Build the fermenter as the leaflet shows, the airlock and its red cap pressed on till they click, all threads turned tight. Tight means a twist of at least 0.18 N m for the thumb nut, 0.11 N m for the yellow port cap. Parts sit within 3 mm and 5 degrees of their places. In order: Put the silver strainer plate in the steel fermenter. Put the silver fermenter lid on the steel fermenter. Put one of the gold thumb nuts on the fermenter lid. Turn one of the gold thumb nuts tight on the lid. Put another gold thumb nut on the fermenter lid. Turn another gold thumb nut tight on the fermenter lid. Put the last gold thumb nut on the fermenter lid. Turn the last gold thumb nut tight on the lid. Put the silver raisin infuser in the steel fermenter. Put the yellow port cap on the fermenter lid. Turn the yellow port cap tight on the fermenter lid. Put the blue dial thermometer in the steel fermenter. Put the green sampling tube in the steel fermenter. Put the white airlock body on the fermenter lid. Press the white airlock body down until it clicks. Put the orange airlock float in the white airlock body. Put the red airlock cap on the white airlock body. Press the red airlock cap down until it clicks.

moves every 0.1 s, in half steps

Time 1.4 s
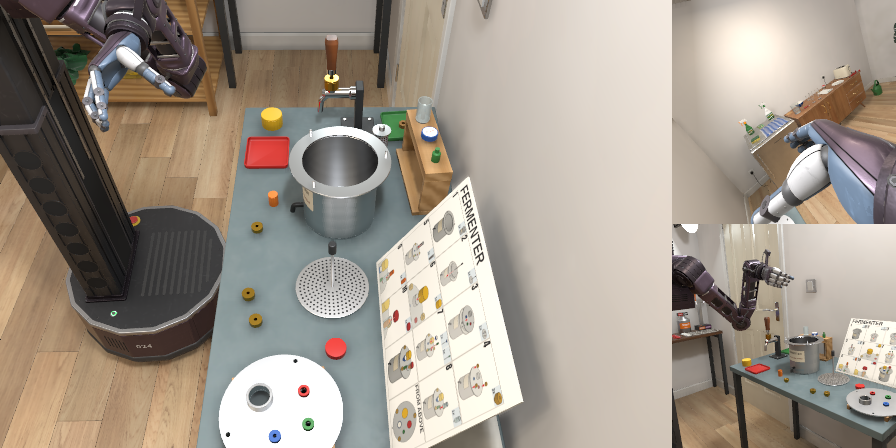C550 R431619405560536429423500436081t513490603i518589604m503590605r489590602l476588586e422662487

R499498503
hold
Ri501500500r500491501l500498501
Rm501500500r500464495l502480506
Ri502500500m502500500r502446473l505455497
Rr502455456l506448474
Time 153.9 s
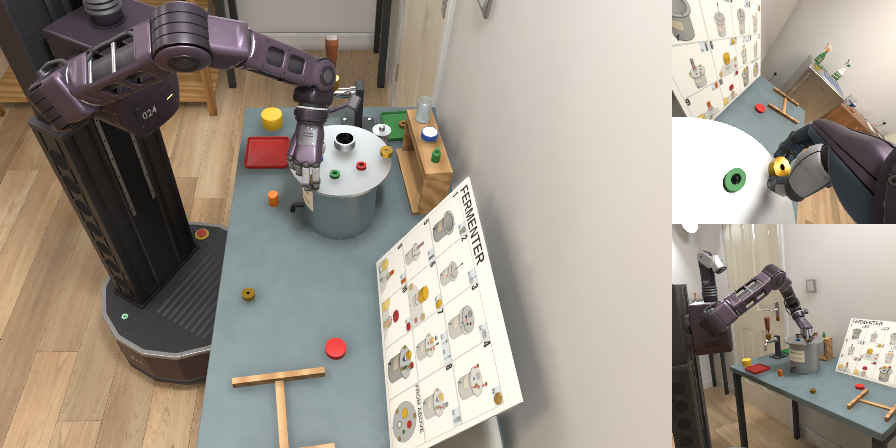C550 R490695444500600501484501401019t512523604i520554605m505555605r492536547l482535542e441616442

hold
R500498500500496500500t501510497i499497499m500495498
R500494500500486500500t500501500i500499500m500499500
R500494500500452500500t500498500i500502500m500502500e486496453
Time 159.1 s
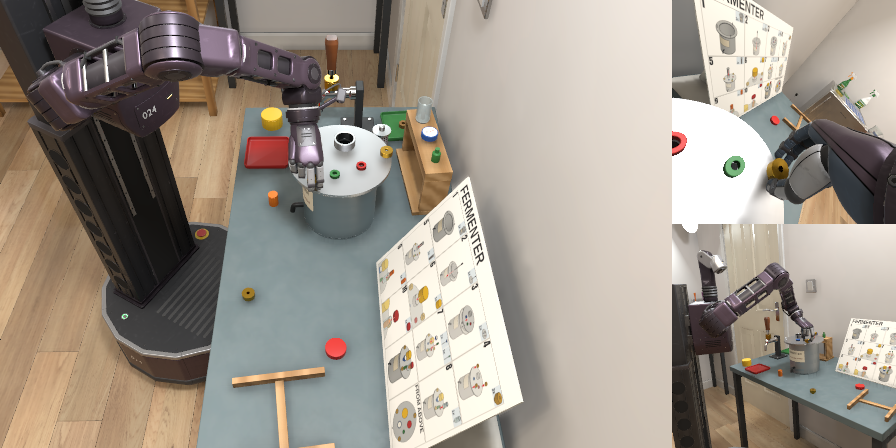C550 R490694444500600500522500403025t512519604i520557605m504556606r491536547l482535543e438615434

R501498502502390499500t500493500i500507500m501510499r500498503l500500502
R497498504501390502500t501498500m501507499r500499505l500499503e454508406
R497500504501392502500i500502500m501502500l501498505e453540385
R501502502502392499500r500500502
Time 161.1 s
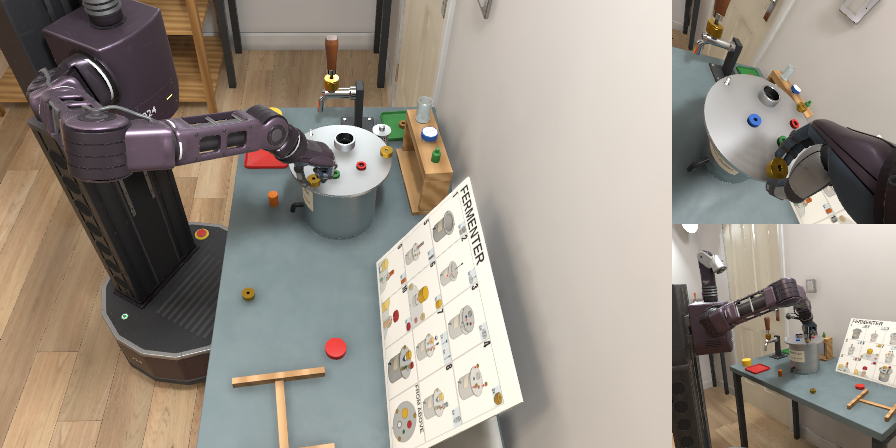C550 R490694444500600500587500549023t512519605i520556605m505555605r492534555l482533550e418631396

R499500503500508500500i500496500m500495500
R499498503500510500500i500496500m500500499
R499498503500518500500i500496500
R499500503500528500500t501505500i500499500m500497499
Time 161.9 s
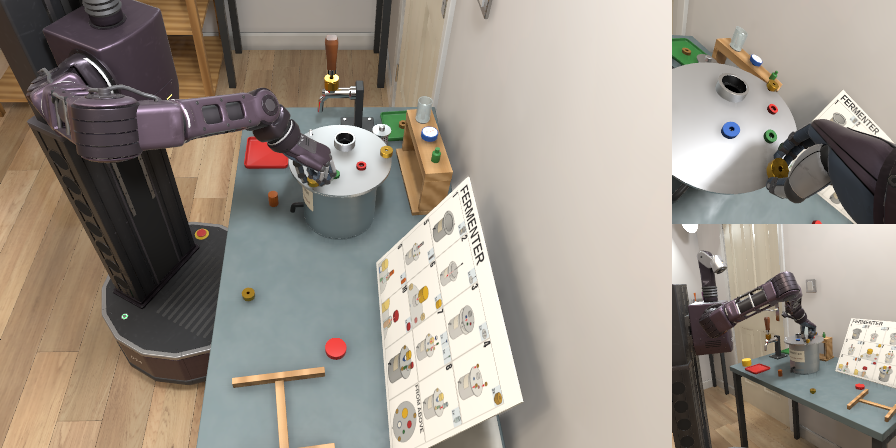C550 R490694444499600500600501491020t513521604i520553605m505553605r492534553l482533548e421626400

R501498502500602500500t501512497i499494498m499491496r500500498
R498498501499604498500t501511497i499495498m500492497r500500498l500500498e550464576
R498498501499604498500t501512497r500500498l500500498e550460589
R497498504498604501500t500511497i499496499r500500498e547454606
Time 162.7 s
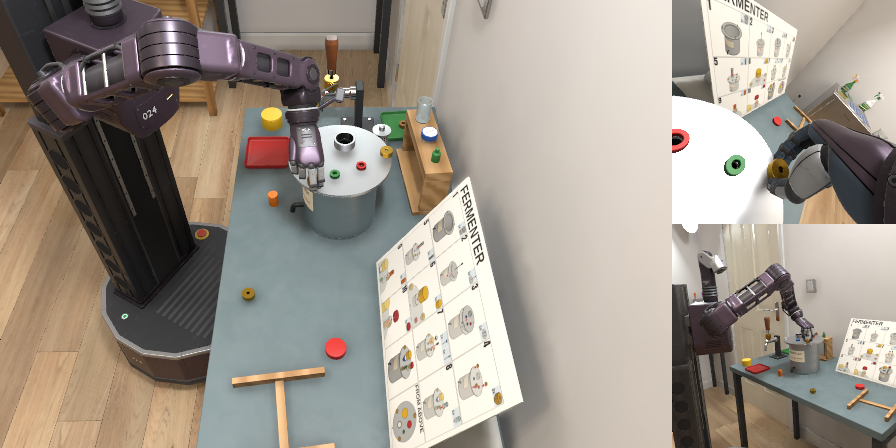C550 R490694443499600501516501401019t512521604i520552605m506553606r492534549l482534544e438616432

R497498504500572500500m499489495e519492580
R498496505500532500500t502517495i499494498r500501499l500501499
hold
R499498503
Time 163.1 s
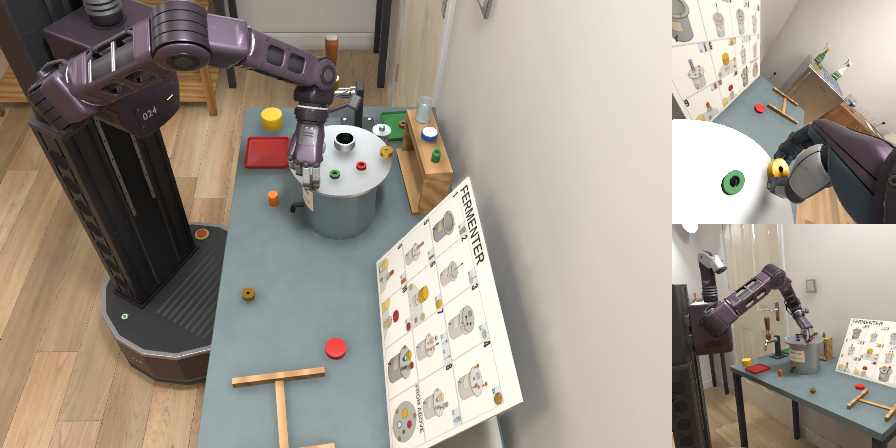C550 R490694444500600501484501401019t512522604i520552605m506553605r492535547l482535543e440616442

Rt502514496i499494498m499489495r499501499
R499498503500498500500t501508498i499497499m500494497r500501500
R499498503500494500500t500501500i500499500m500499500r500500501
R499498503500478500500t500498500i500502500m500502500r500499500e495500476
R499500503500442500500t500496500i500504500m500504500e485504436
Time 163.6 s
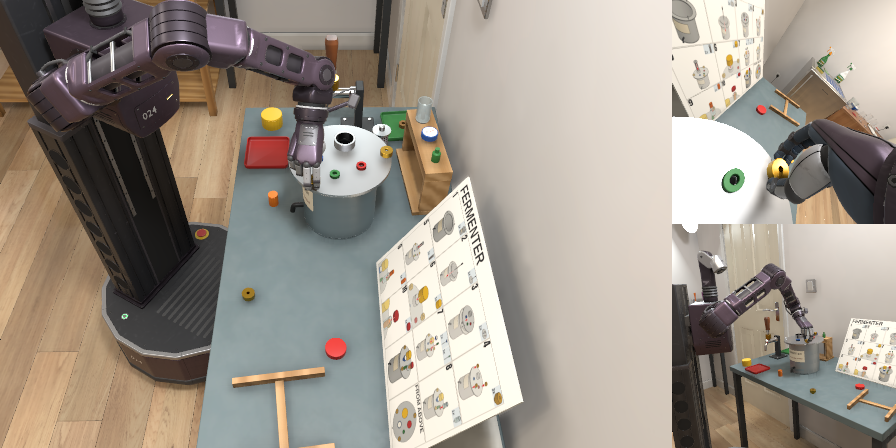C550 R490694444499600501490501401021t512520604i520554605m505555606r492536547l482535543e440615441

R499500503500410500500t500493500i500508500m500509500r500499501l500499501
R499500503502394499500i500509500m500509499r500499504l501498502
R499498503502390499500t500498500i500506500m500505500r500499503l501498505e456490419
R498500505500390500500r500499505l500499503e455520395
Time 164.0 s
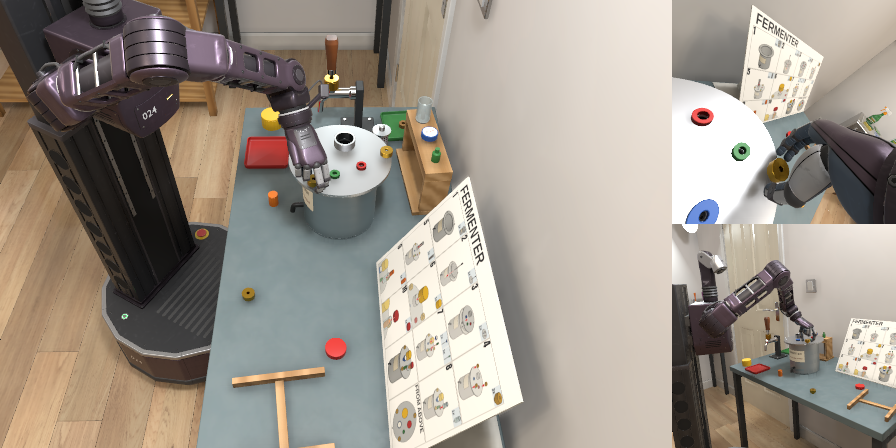C550 R490694444499600501554501416036t512514604i520562605m505563605r492534550l482533545e433614426

R499500503500392500500e452544383
R500500500502392499500t500501500r500500503l500500501
R500498500502390499500r500500503l500500501
R499498503499392498500r500500502
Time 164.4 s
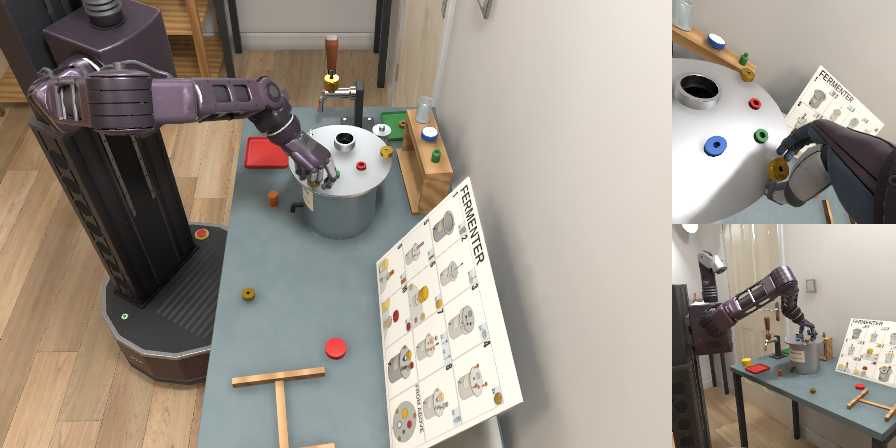C550 R490694444499600500597501474035t512515604i520563605m505563606r492534554l482533547e424621406

R500500504499396498500l500500501
R501500502502406499500l500500501
R503498501502414499500e484544463
R503498501502436499500l500500501
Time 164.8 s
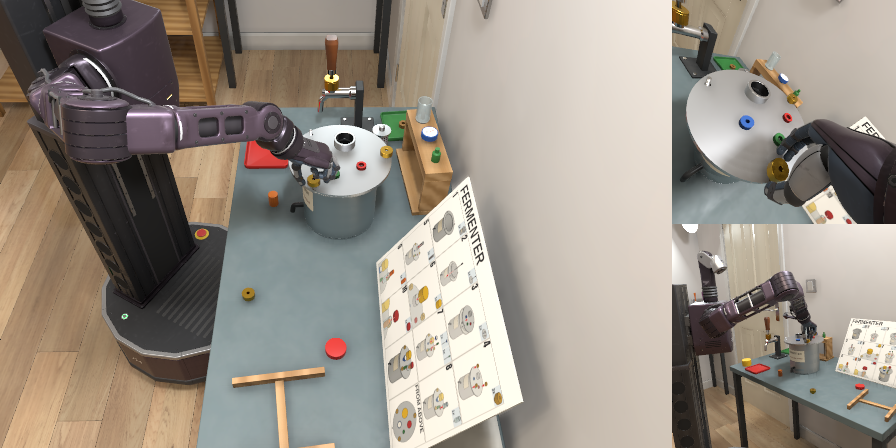C550 R490694444499600500592501538035t512516604i520563605m505563606r492534555l482533548e418627398

R501500502500466500500l501500502
hold
hold
hold
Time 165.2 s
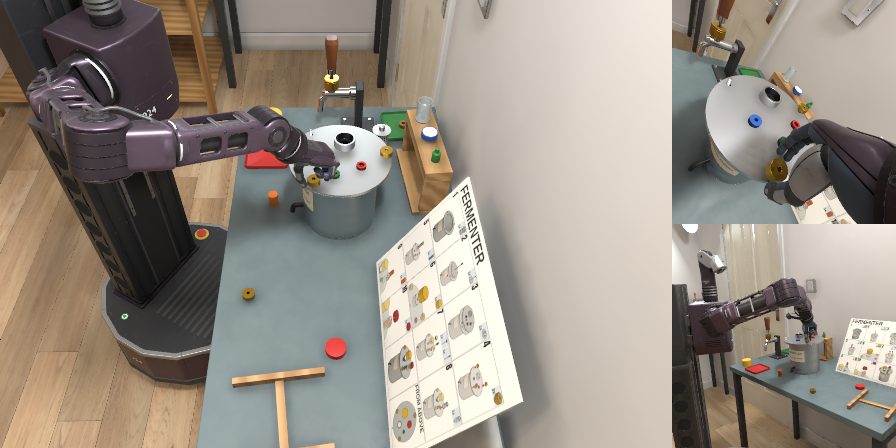C550 R490694444499600500586500552035t512516604i520563605m505563606r492534555l482533550e418631396

Rt500505500i500495500m500494500
R498500501499502498500
Rm500494500
R499498503500504500500t500504500i500495500m500494500
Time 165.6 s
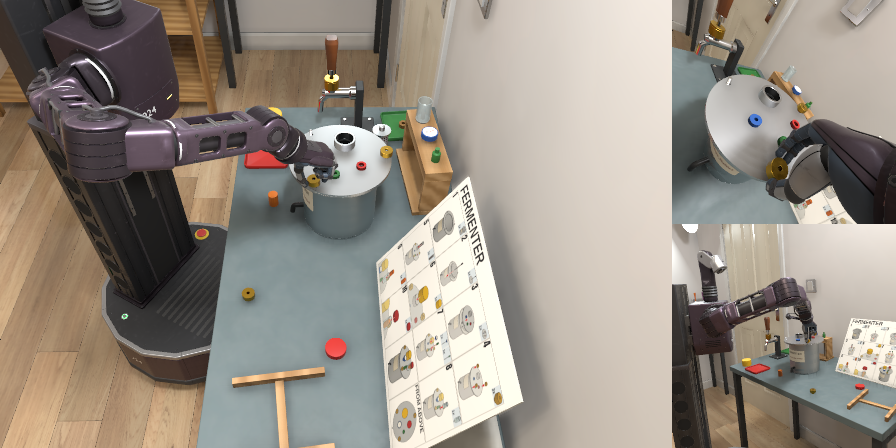C550 R490694444500600500586500551026t512520604i520558605m505557606r492534555l482533550e417630396

R499498503500504500500t500504500i500496500m500494500
R501500502500506500500t500499500i500495500m500494500
R499500503500506500500i500495500m500499499
R499500503498510501500t501504500i500499500m500497499
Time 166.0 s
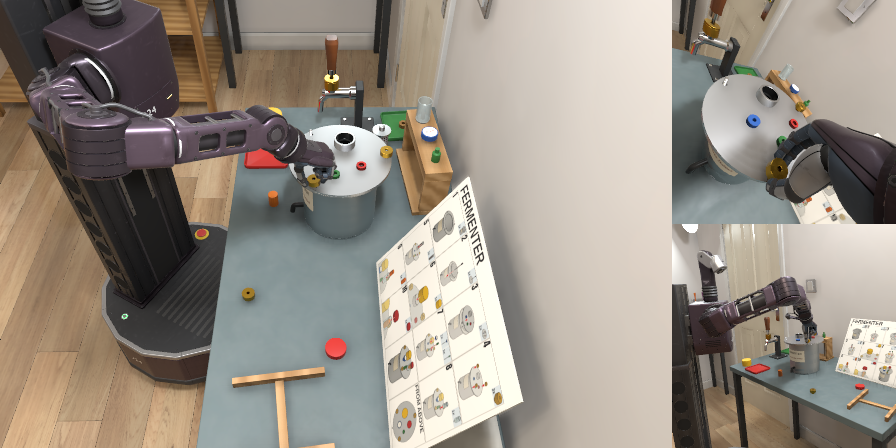C550 R490694444500600500588500548022t512519605i520554606m506554606r492534555l482533550e418630396

R499500503498518501500t501512498i499497499m500494498r500500499l500500499
R498500501500530500500t502518495i499494497m499491496r500500497l500500498e502486508
R498500501500552500500t501514497i499494498m499492497e505496506
R499500503498576501500t501512497l501500498
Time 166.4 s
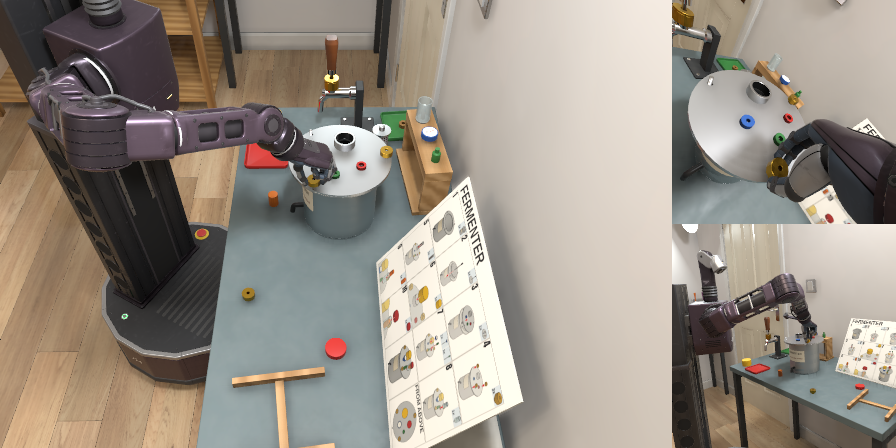C550 R490694444500600500594500534019t512522604i520554605m505554606r492534554l482533549e418627397

R501498502500594500500t501512497i499493498m500491496r500500498l501500498
R501498502499602498500t501513496m500490496r500500498
R501498502499602498500t501515496i498492498m500489496r500500498l500500498
R499498503500602500500t502517495r500500498l500500498e552468575
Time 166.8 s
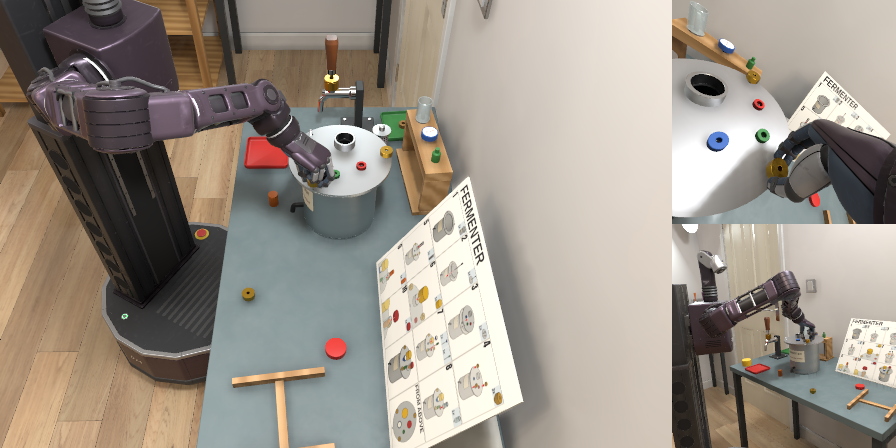C550 R490694444500600500594500465019t512522604i520553605m505554606r492533551l483533546e425625405

R499498503500602500500t502518495r500500498e550460589
R499498503500604500500r500501498l500500498e547452606
R499498503500604500500e542458613
R499498503500604500500
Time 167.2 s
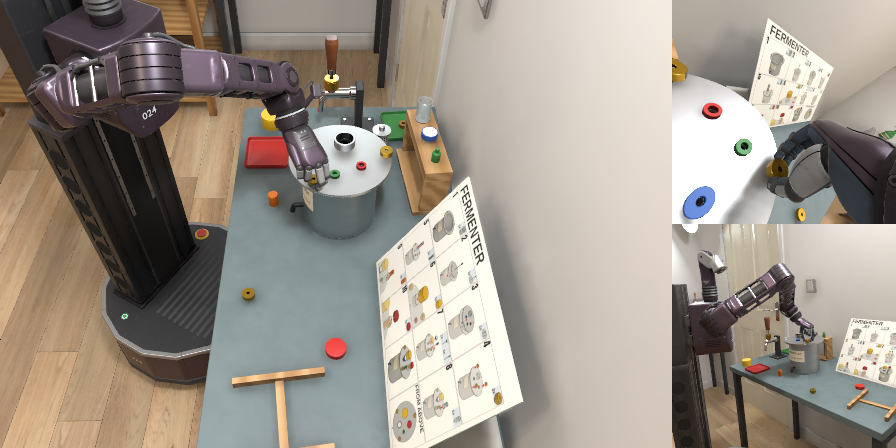C550 R490694444499600501549501413019t512522604i519553605m506554606r492534549l482533544e434616424

R499498503498602501500e536498587
R498500501500600500500m499489495r499501499l500501499e531498596
R499498503500572500500e519494580
R499498503500534500500
